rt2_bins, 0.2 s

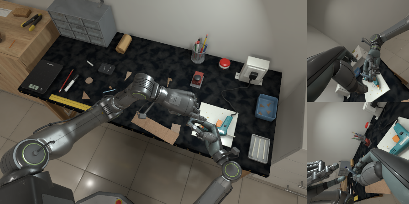R 677 228 190, -58 79 17, 70 60 -39, 5, tips 17 43 148, 28 66 150, 7 67 149, -12 49 71, -25 48 64. L 666 236 256, 43 -7 -90, -60 72 -34, 62, tips 18 -2 148, 18 -113 151, 7 -52 88, -12 -48 78, -25 -47 70. Camera 410 -61 1059, 16 46 -87, 91 -41 -5

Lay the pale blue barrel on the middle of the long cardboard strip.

0 132 122 124 141 161 124 255 128 128 128 128 128 128 128 128 128 128 128 128 128 128 128 137 121 124 128 151 136 107 128 130 128 128 129 128 128 128 129 128 128 128 128 128 128
